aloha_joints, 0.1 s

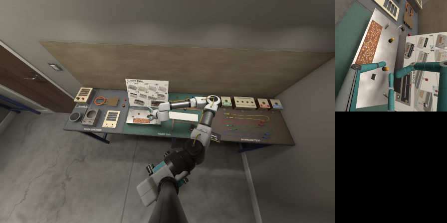R joints 68 66 -81 128 -141 61 -60, 536 -183 114, 67 14 -73, 55 -76 35, 30, tips 0 -24 200, 14 8 146, -21 12 199. Torso joints 435. Base. Head -35 62. Camera 33 -46 1079, 38 -26 -89, -57 -82 0
[1.190, 1.153, -1.413, 2.241, -2.457, 1.071, -1.049, 0.17, 0.000, -0.024, 0.200, 0.014, 0.008, 0.146, -0.021, 0.012, 0.199, 0.435, 0.000, 0.000, 0.000, -0.606, 1.084]

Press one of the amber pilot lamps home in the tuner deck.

[1.306, 1.064, -1.406, 2.094, -2.138, 1.204, -1.269, 0.17, 0.000, -0.024, 0.200, 0.014, 0.008, 0.146, -0.021, 0.013, 0.199, 0.435, 0.000, 0.000, 0.000, -0.603, 1.085]
